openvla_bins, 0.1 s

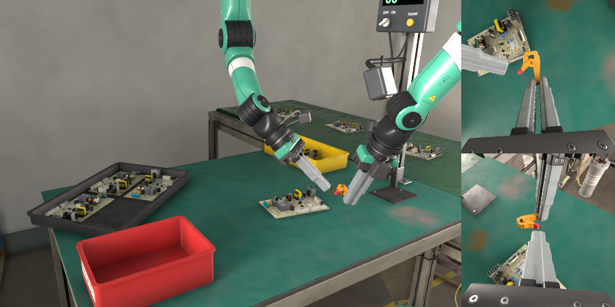R 222 75 918, 68 73 0, -44 41 -80, 0. L 278 104 897, -26 77 58, 97 19 18, 5. Base. Camera 439, 0 -95 -32

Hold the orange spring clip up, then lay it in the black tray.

128 128 128 128 128 128 1 128 128 128 128 128 128 20 128 128 128
